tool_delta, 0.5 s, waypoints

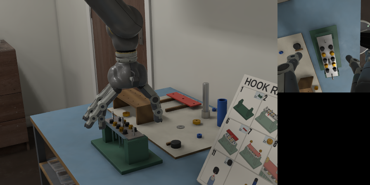R -45 425 1070, 0 100 -1, -98 0 -21, 143, tips 0 -83 176, 30 124 157, 0 84 177, -30 124 157. Base. Camera 540, -2 31 95, 100 5 0

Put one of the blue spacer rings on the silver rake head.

R485485446503498510496t500500500i500500500m500497501r500500500 B500500500
